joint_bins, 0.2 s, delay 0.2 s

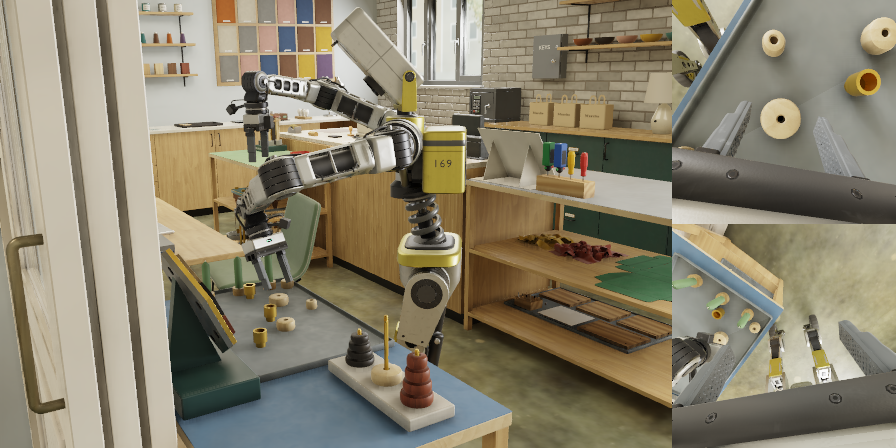R joints 113 13 -93 75 -69 98 -117, 465 -23 1183, 0 0 -100, 0 -100 0, 110. L joints 82 43 -108 101 92 -90 28, 348 236 889, -37 21 -91, 49 87 0, 67. Torso joints 474. Base. Camera -126 1788 1417, 19 -95 -23, -98 -19 -3

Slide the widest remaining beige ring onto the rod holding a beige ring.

128 128 128 128 128 128 128 255 120 124 126 120 123 134 126 155 128 128 128 128
